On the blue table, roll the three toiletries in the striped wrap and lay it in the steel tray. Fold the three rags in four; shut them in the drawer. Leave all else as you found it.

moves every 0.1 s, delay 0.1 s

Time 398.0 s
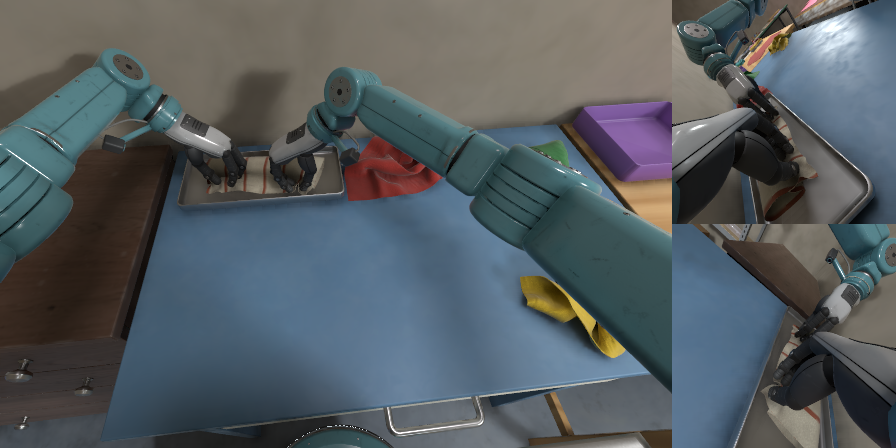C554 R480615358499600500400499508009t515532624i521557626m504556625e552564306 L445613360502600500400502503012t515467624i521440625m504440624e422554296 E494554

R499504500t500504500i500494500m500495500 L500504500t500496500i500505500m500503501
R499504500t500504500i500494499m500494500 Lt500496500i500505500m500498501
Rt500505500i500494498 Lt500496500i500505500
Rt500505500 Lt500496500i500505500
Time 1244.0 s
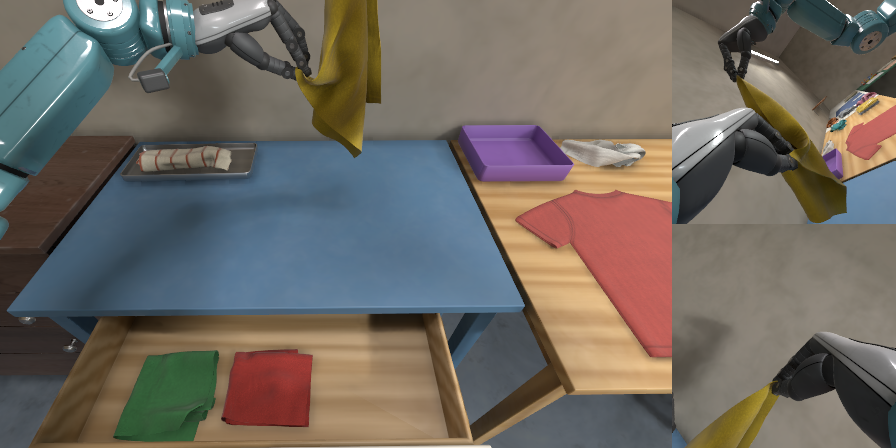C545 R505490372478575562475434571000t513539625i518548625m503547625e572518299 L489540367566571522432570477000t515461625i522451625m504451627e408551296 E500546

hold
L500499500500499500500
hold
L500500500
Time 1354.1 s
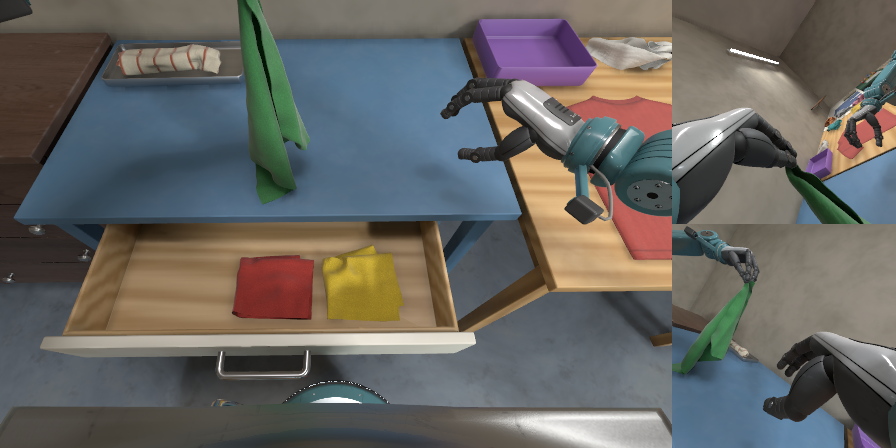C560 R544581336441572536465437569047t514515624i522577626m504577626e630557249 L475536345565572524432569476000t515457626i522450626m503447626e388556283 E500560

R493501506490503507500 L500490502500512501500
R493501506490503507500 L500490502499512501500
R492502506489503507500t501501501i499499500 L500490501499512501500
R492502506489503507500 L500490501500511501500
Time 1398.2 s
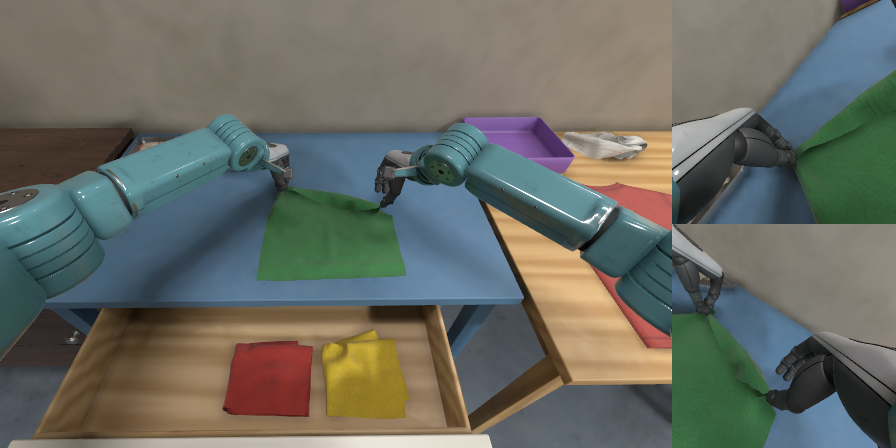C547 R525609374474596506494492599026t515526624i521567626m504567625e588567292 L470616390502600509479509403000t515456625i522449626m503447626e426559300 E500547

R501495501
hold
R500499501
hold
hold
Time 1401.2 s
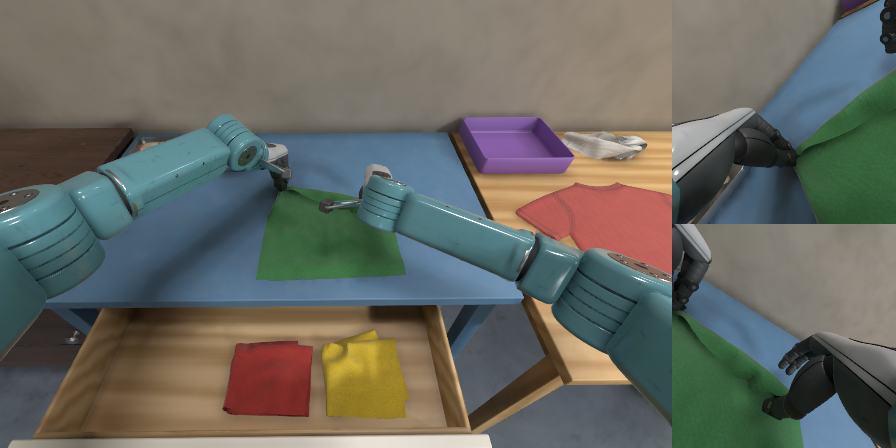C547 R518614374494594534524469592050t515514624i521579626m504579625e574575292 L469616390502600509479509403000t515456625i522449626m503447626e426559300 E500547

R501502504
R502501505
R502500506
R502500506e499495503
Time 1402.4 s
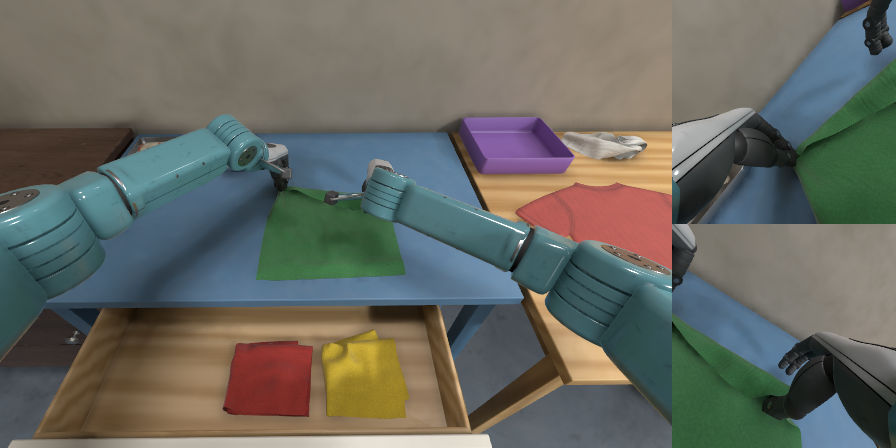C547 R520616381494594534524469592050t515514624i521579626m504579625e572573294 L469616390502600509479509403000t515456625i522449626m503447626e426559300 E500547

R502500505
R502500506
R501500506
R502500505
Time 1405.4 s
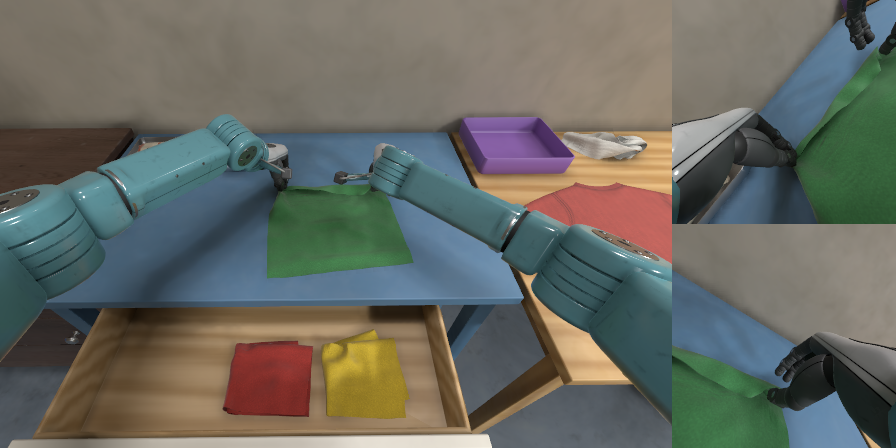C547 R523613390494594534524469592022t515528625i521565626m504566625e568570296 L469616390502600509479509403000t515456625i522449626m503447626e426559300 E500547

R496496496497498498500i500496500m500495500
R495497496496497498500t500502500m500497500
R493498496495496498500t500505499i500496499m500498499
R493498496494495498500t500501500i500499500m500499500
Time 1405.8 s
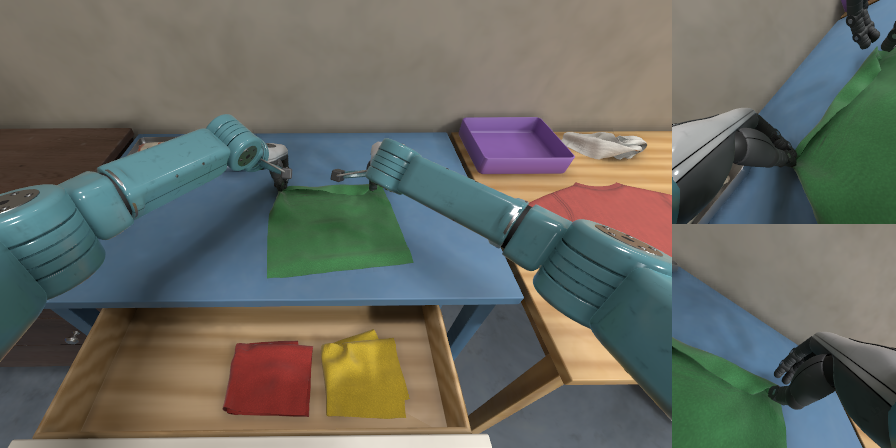C547 R522612388495596529520473594013t515533624i521560625m504561625e568568296 L469616390502600509479509403000t515456625i522449626m503447626e426559300 E500547

R493498496494495497500t500504499i500497499m500499500e497491504
R493498496495495497500t500499500i500502500e496491504
R493498497495495497500e495493503
R494499496494496498500i500502501e494494503
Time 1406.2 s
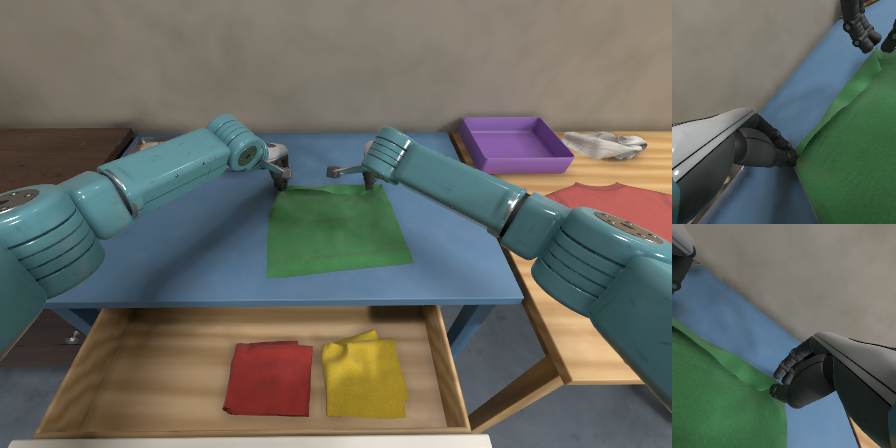C547 R519611386497598521512480597009t515535624i521559625m504560625e567565298 L469616390502600509479509403000t515456625i522449626m503447626e426559300 E500547

R494499496494496498500t500499501
R493499497495495497500
R493500497495495497500
R495502498495497499500
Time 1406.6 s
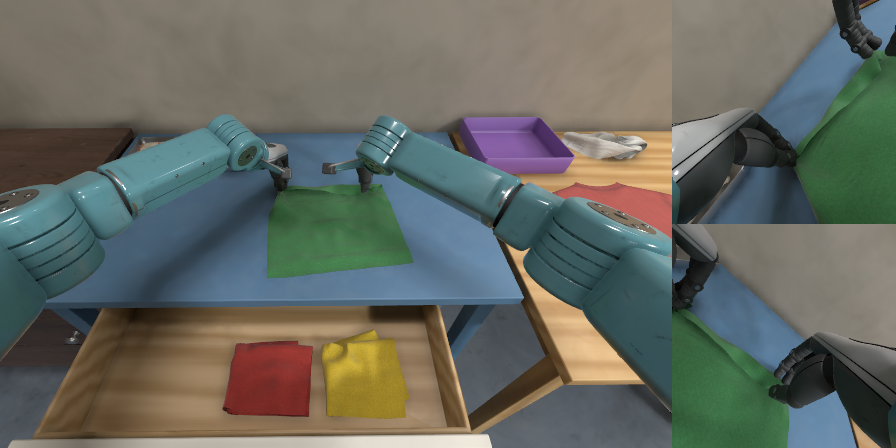C547 R516611385500599513505487599011t515533625i521560626m504560625e564563299 L469616390502600509479509403000t515456625i522449626m503447626e426559300 E500547

R497505499496498500500
R497507500497498500500
R496507500498498500500
R497506500498499500500
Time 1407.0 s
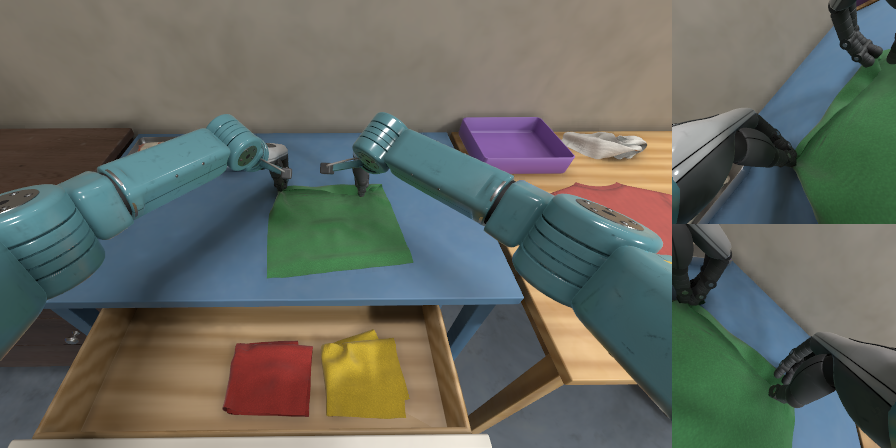C547 R515613384500600507502493600011t515533625i521560626m504560625e561562299 L469616390502600509479509403000t515456625i522449626m503447626e426559300 E500547

R498504500498499500500
R499502501
hold
R500500500
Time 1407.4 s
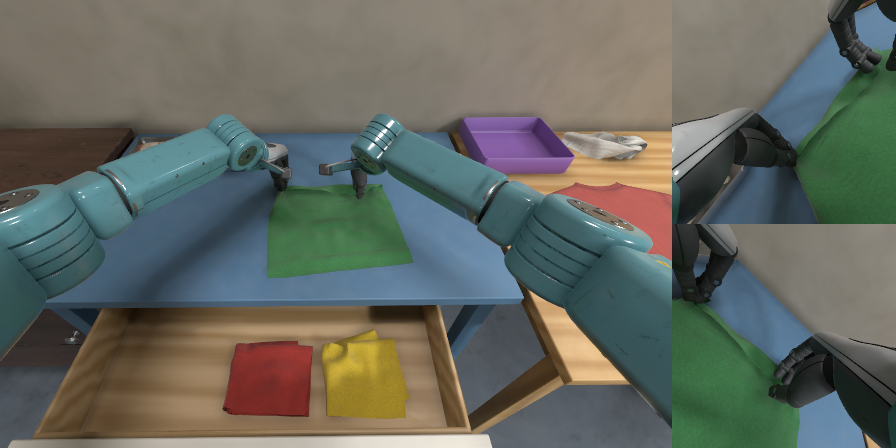C547 R514614384500600505500495600011t515533625i521560626m504560625e559562299 L469616390502600509479509403000t515456625i522449626m503447626e426559300 E500547

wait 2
R500502500
R500503501
R499505501
R499505501
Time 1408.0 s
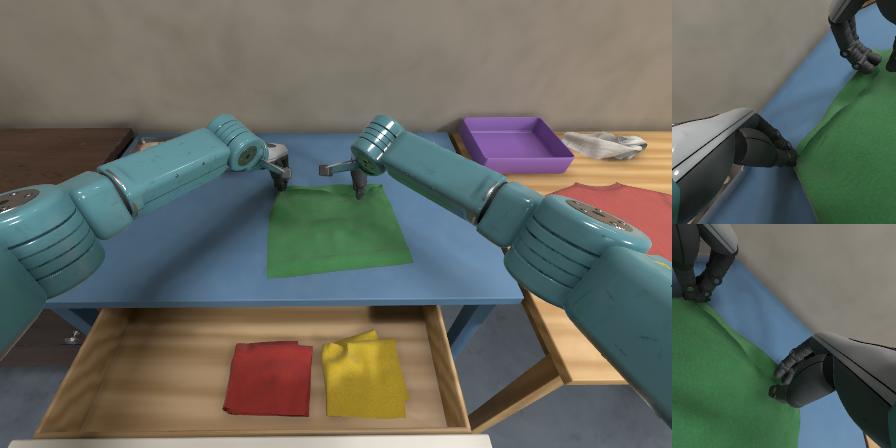C547 R514615384500600505501495600011t515533625i521560626m504560625e559562299 L469616390502600509479509403000t515456625i522449626m503447626e426559300 E500547

R499506501
R499506501
R499506501
R500505501
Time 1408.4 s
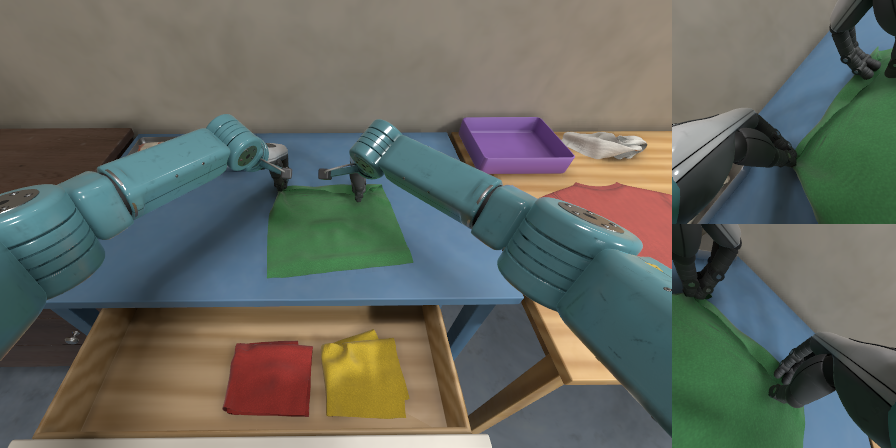C547 R513617384500600505500495600011t515533625i521560626m504560625e557563299 L469616390502600509479509403000t515456625i522449626m503447626e426559300 E500547

R499504501499500500500
hold
hold
Rm500501501
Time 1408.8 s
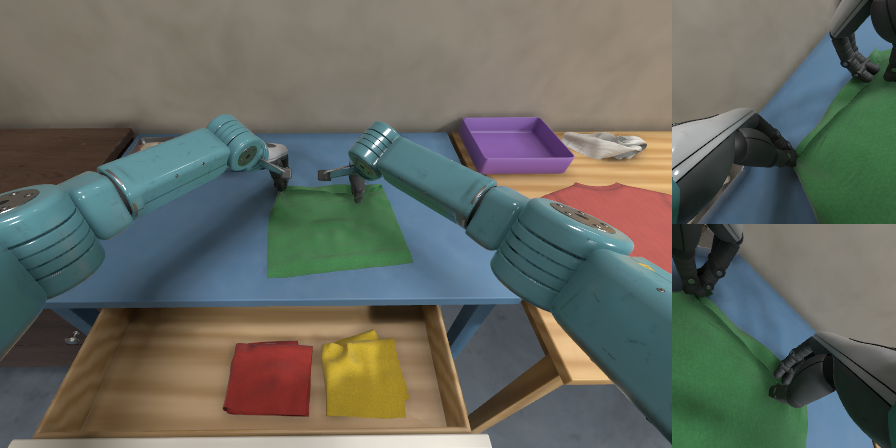C547 R513618385500600504500496600011t515534625i521560626m504560625e555563299 L469616390502600509479509403000t515456625i522449626m503447626e426559300 E500547

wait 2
Rt500498499i500502500m500503500
R501503501t501491499i500508500m500510500
Rt501483499i500513500m500517500
R500503501t501476499i500520499m500523499
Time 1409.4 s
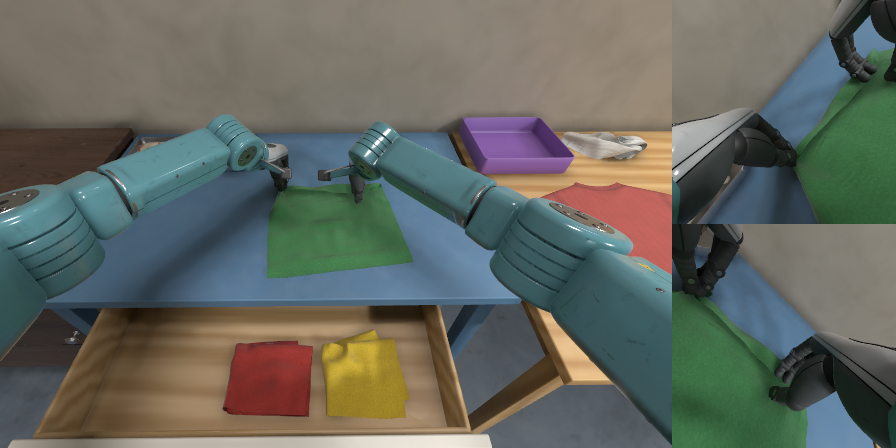C547 R513618385500600504500496600019t515530623i521564625m504565625e555563299 L469616390502600509479509403000t515456625i522449626m503447626e426559300 E500547

R500504502t500471498i500525498m501526498
Rt500468498i500526498m501527497
R501504501t500470497i500517500m500515500
Rt500480497i500504501m499502502
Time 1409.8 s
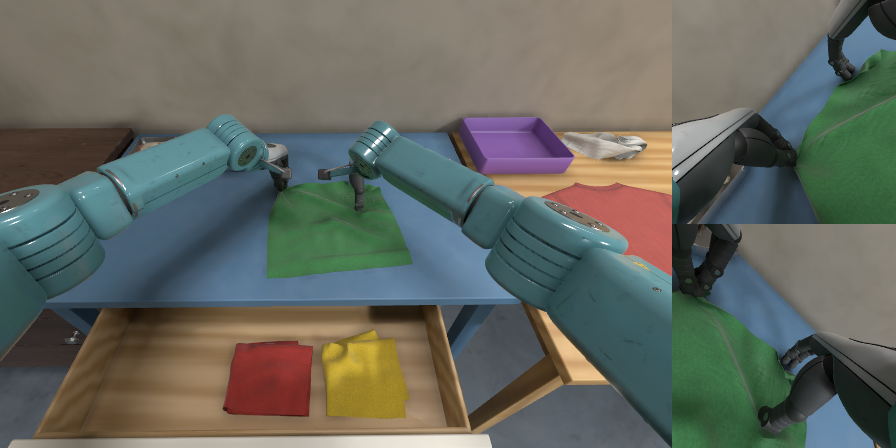C547 R513619386500600504500496600082t516498622i521594624m505597623e554562299 L469616390502600509479509403000t515456625i522449626m503447626e426559300 E500547

R500503501500500500500i500497501m499495502
R500502502t499497500m500495501
R500503502t499501501m500496501
R500503501499500500500t499506502
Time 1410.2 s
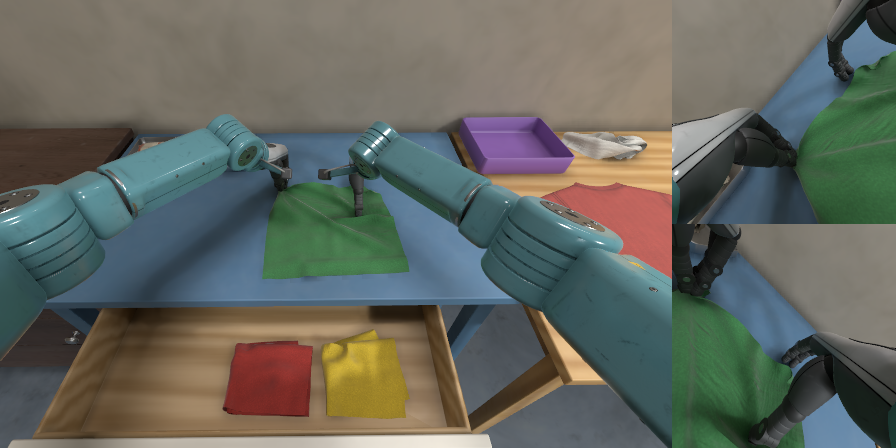C547 R513619387500600504500496600095t516484620i521594625m504595625e552562299 L469616390502600509479509403000t515456625i522449626m503447626e426559300 E500547

R500504501t499511502m500497501
R500504501t499511501
R500504501t499508501m501497500
R501505502t499506501
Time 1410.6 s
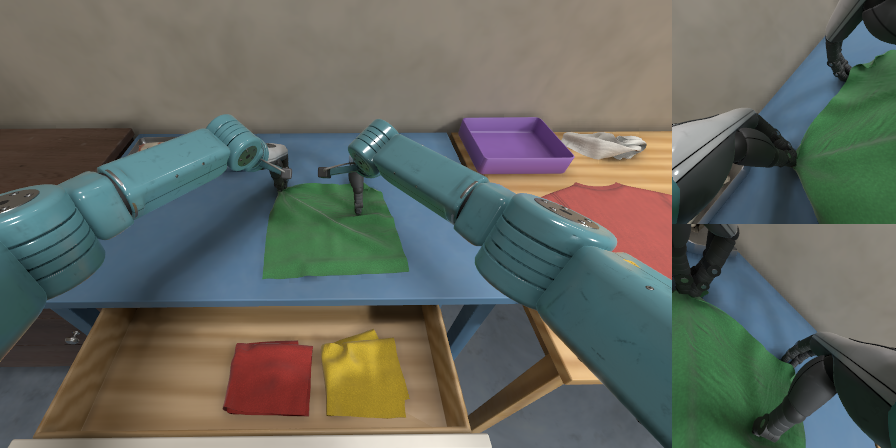C547 R513619387500600503501497600086t516493622i521594625m503594625e550561299 L469616390502600509479509403000t515456625i522449626m503447626e426559300 E500547

R501504502t498504501
R501504502500500500500t499505500
R501504502t499504500
R501504502t499504500m500501500
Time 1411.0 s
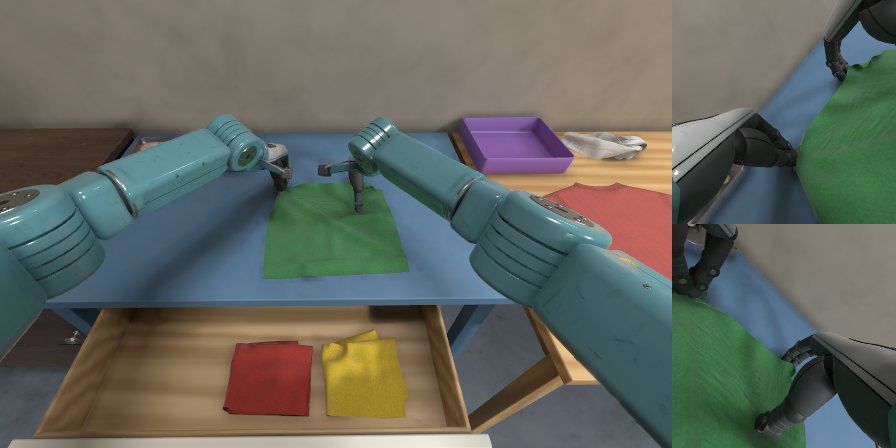C547 R513619388500600502500498600081t515496623i521594625m504591625e549560299 L469616390502600509479509403000t515456625i522449626m503447626e426559300 E500547

R501504503t499504501
R501504503500500500500
R501504503t500504501m500502501
Rt500504500
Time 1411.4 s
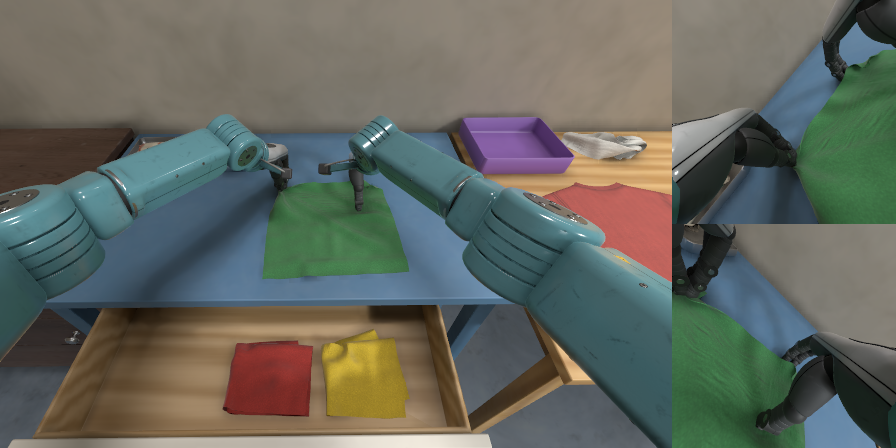C547 R513619388500600501500499600079t514498623i521594625m505592625e547559299 L469616390502600509479509403000t515456625i522449626m503447626e426559300 E500547

R501504502
Rt501503500m500503500
Rt501503500
Rt501503501m499503500
Rt501503501
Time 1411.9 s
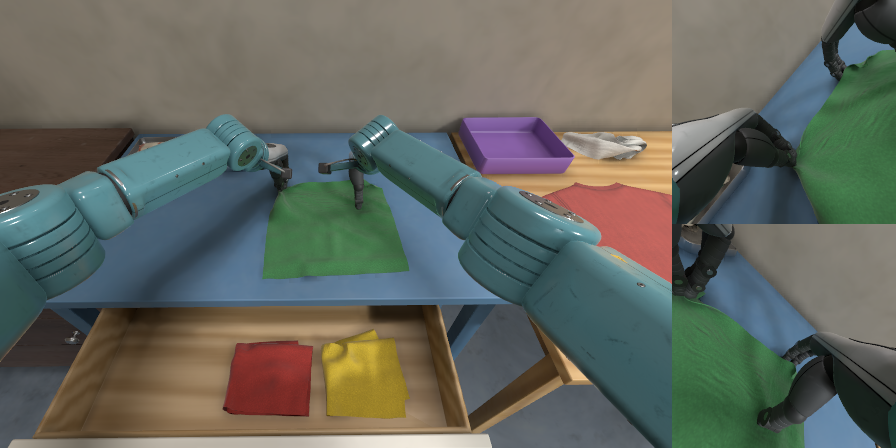C547 R513619389500600502500498600077t514501623i521594625m504594625e545559299 L469616390502600509479509403000t515456625i522449626m503447626e426559300 E500547

Rt501504501
hold
Rt502504501
R501503501m500499500 Lt501489496i499504498m501502498
R501501501502501500500 L499501500499500500500t500506500i500493500m501493499
R501498500503501500500t502503500 Lt499520500i500486500m501486499
R501495499503500500500t501502500e518501503 Lt500516499i499485501m500486499
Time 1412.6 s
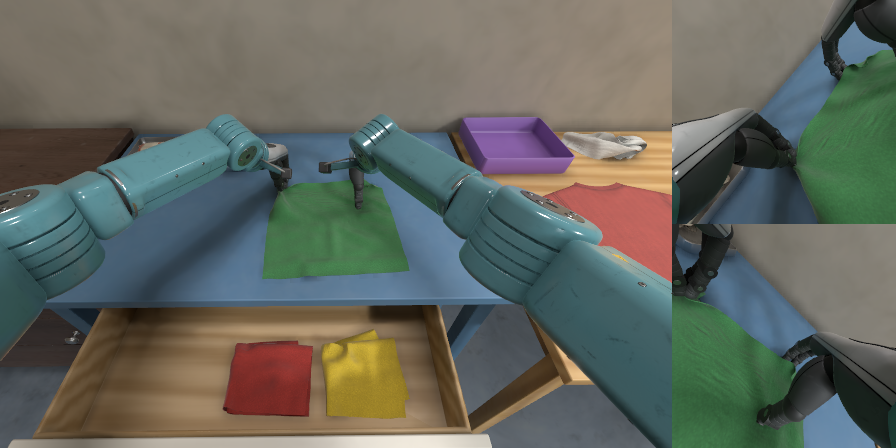C547 R513618389500600502501498600077t515502624i521594625m504594626e546559299 L469616390502600509479509403000t515456625i522447626m504445626e426559300 E500547

R501493499503500500500t500499500 Lt500513499i499490500m500491500
R501492499503500500500t499497500 L499499500t500505499m500497500
R500492498503500500500t499497500 Lt500502500i500499499
R501492498502500500500t499498500 Lm500501500
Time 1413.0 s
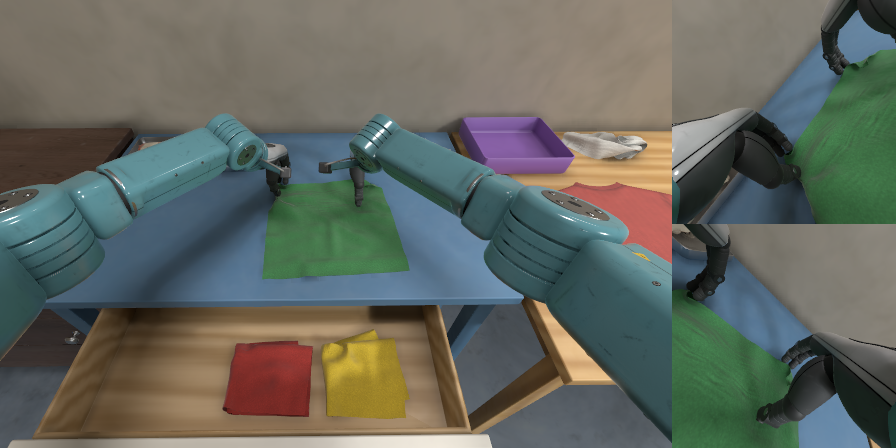C547 R513616388500600506501494600076t516503625i521594625m504594626e553559300 L469616390502600508479508403026t515473624i521433626m504432625e426559300 E500547

R501492498502500500500 L499500500
R501492499502500500500t500499500
R500494499502500500500
R500496499
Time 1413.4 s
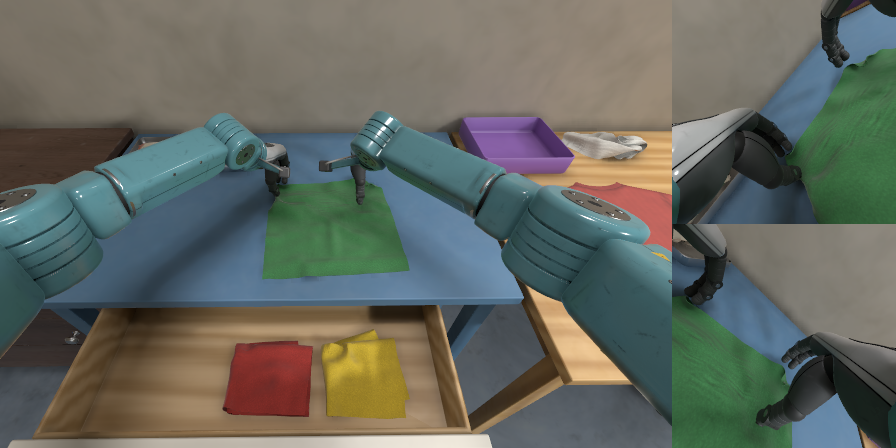C547 R514612387500600509501491600078t515501625i521594625m504594626e558560300 L468616390502600508479508403026t515474625i521433625m504433625e426559300 E500547

R500498499501500500500
hold
hold
R502498499501501500500t500502500i500496501m500497500 L499497500
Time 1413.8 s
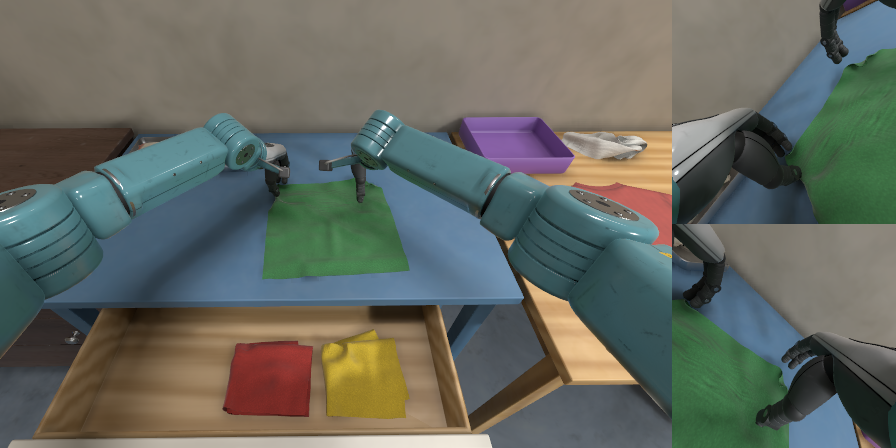C547 R514611387500599511501489599078t515500625i521594625m504594626e559560300 L468616390502600508479508403026t515474625i521433625m504433625e426559300 E500547

R505496498t500508500i500490501m500492500 L498494500501500500500
R508493497503502500500t500511500i500487500m500488500 L498490499502500499500
R509491496504503500500t500511500m500488500 L497488499502500499500
R510490495504504500500t500510500i500490500m500488500 L496487499502500499500
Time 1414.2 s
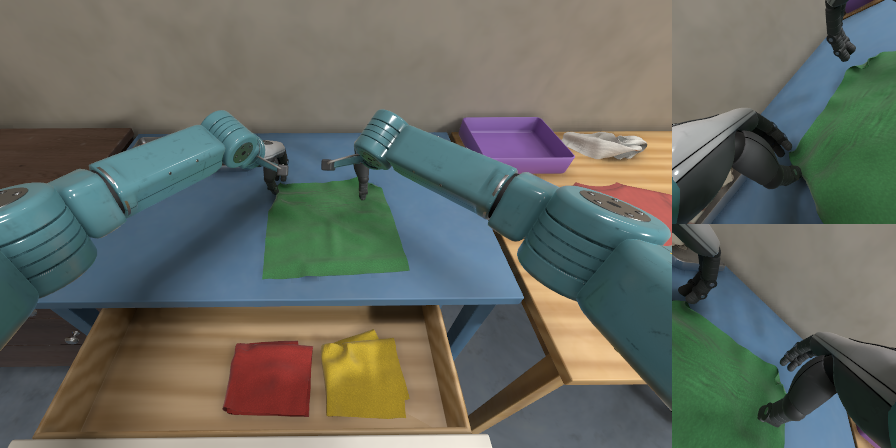C547 R516609387501599514503486599063t515507625i521584626m504586626e563560300 L468613390502600510479510403026t515474625i521433625m504433625e424558300 E500547

R510490495504504500500t500510500i500488500m500488500 L497487498502500500500
R510492495504504500500t500509500i500488500m500487500 L498489496502500500500
R510494496503503500500t500510500i500487500m500487500 L499490494
R511496497502503500500t500510500i500494500m500494500 L499493490501499499500e486495497
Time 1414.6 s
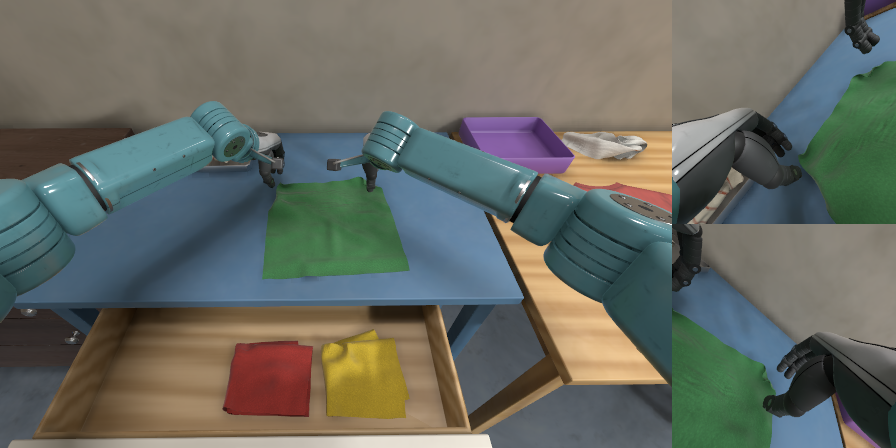C547 R520605385502598520508480598036t515519625i521570626m504570626e570560299 L467608389503599513479513403026t515474625i521433625m504433625e419556299 E500547

R512497497501503500500t500510500i500494500m500495500 L500495487
R512498497501503500500t500504499i500495499m500497499 L501496486500499500500
R512499498501503500500t500501500i500498500 L502495486
R512499498501503500500t500502499i500498499 L502496486499498500500
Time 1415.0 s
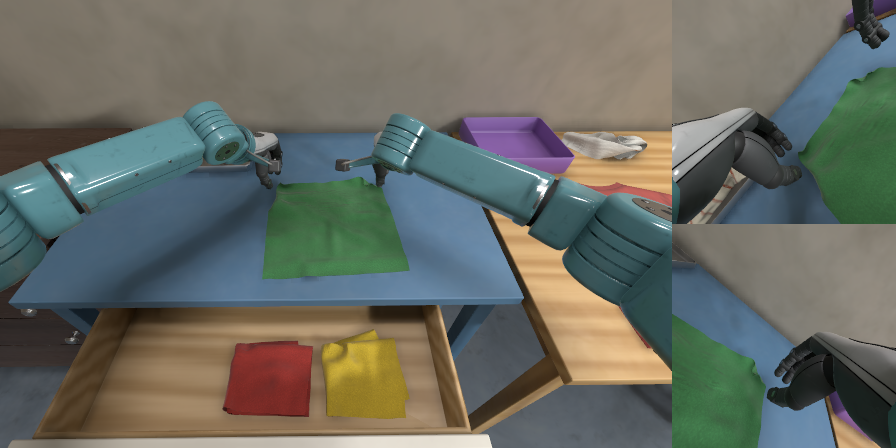C547 R525604383503597522512478597016t516530625i521561626m504562626e574561298 L466605384503599514480514403026t515474625i521433625m504433625e413555298 E500547

R511499497501503499500t500508498i500496498m500497499e509497499 L501496486
R509499498501503499500t500501500i500501500m501500500 L501497489500499500500
R506499499t500504499i500498500m500499500 L500497492
R504500500t501508498i499495499m500498499
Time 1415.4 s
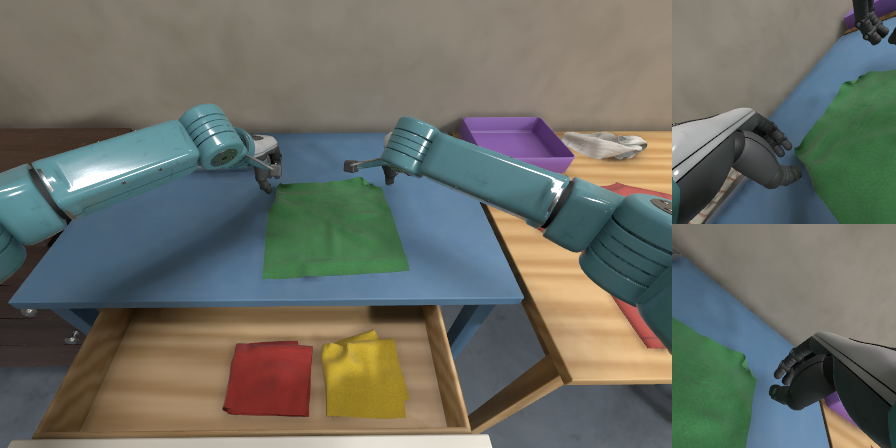C547 R529603382504597524516476596010t516534623i521558624m504560625e578560298 L467603378503599514482514403026t515474625i521433625m504433625e409555296 E500547

Rt500499501i500502501m500501501 L500500499
Rm500502501
hold
hold
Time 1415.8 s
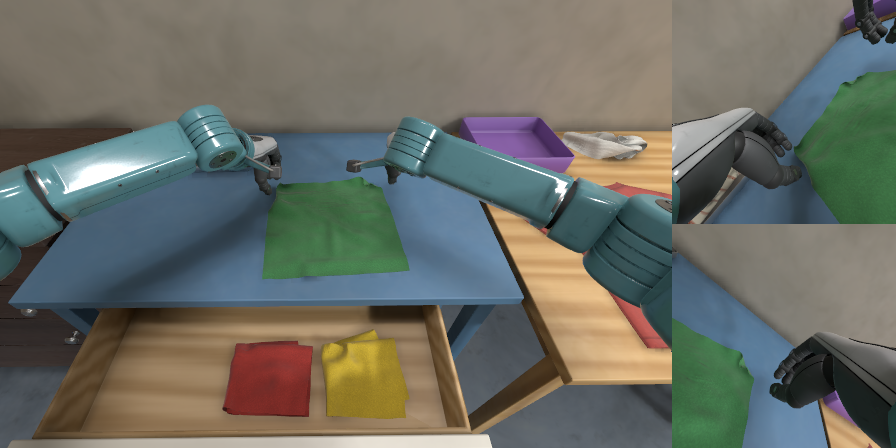C547 R531603382504597524517476596010t516535624i521560625m504560625e579560297 L467603377503599514482514403026t515474625i521433625m504433625e409555296 E500547

hold
R497502500499501501500
R494504501
R491506502498502500500
R490507503497502500500
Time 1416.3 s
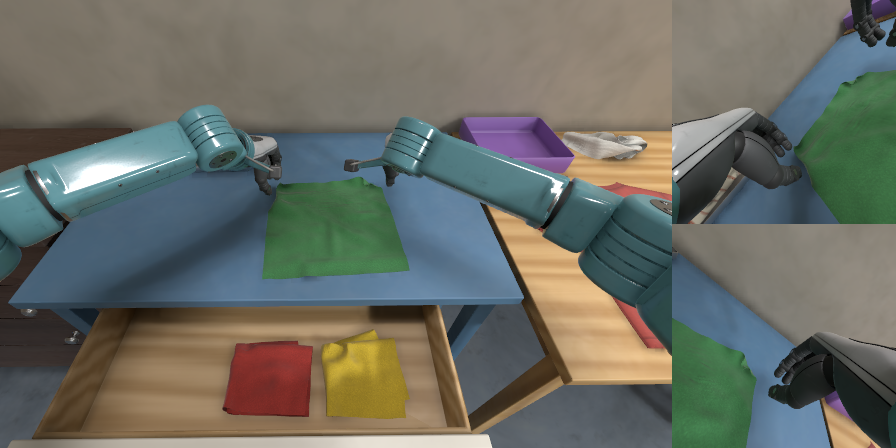C547 R529604383504597523518477596013t515533624i521561626m504561625e577561298 L467603377503599514482514403026t515474625i521433625m504433625e409555296 E500547

R488508503496503501500
R488508503497503501500
R488508502497502501500
R488508502497502501500
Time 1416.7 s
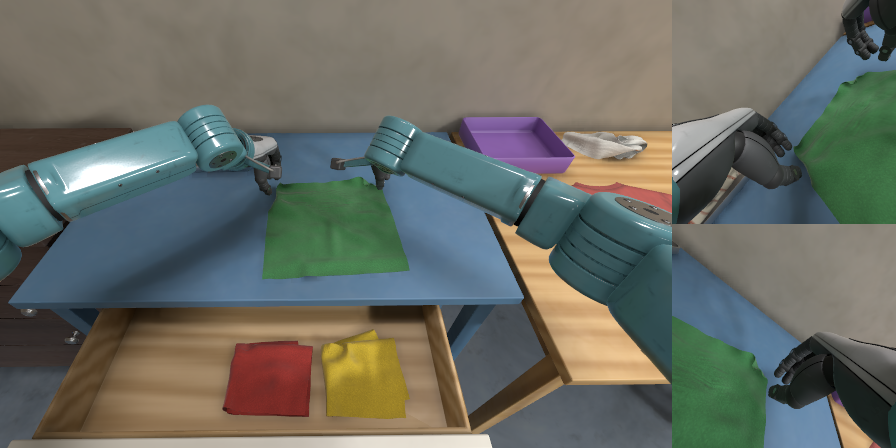C547 R525607384504598518522482596013t515533624i521561626m504561625e569561299 L467603377503599514482514403026t515474625i521433625m504433625e409555296 E500547

R488509503497503501500
R488509503497503500500
R490510503497502500500
R493511503498501501500
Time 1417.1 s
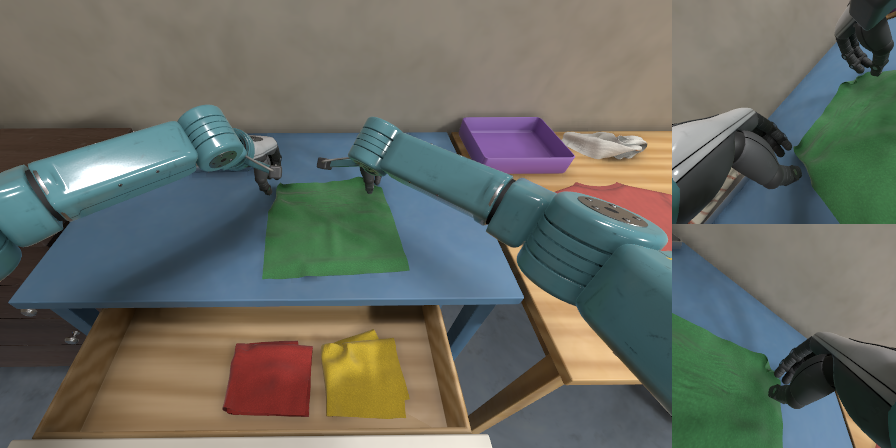C547 R519611385503599513526487596013t515533624i521561626m504561625e561561300 L467603377503599514482514403026t515474625i521433625m504433625e409555296 E500547

R496513502498500501500
R498514502498500501500
R498512501
R498508501499500500500
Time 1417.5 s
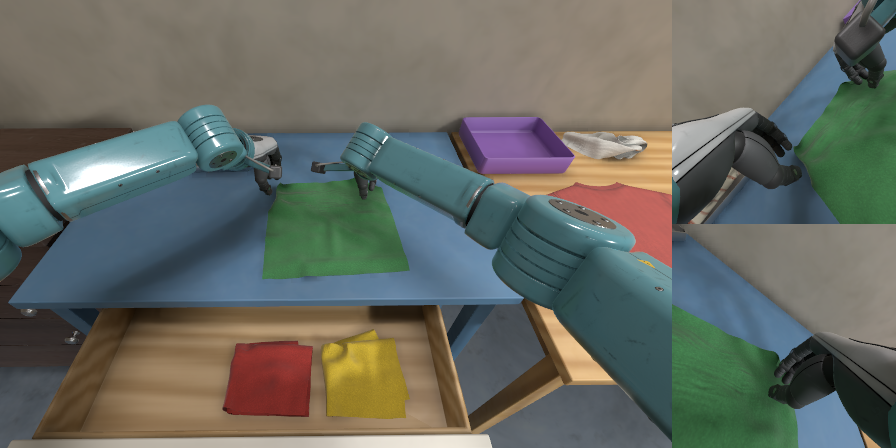C547 R517616385502600509527490596013t515533624i521561626m504561625e554562299 L467603377503599514482514403026t515474625i521433625m504433625e409555296 E500547

hold
Rt500499500 L500500500
hold
hold
R501502501t501494500i500505500m500505500
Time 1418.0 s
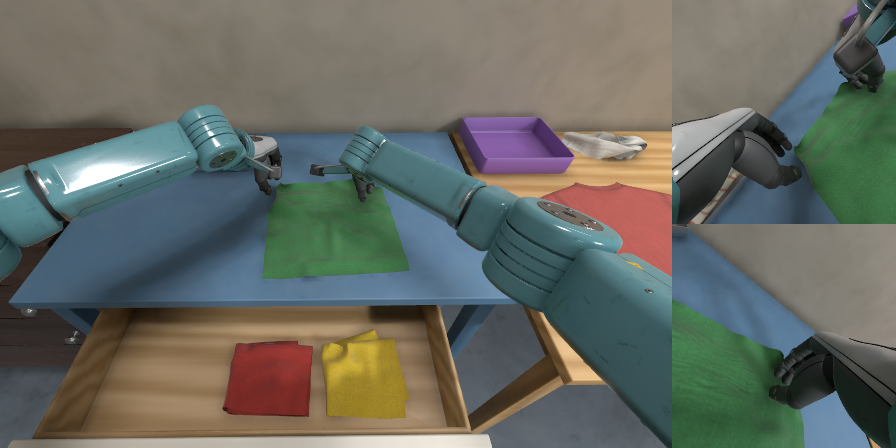C547 R517618386502600508527491596013t515533624i521561626m504561625e552562299 L467603377503599514482514403026t515474625i521433625m504433625e409555296 E500547

R501503501t501486500i500510500m500511500
R501503501t501479500i500515500m500515500
R500503501499500500500t501472499i500517500m500517500
R501503501t501468498i500518500m500517500
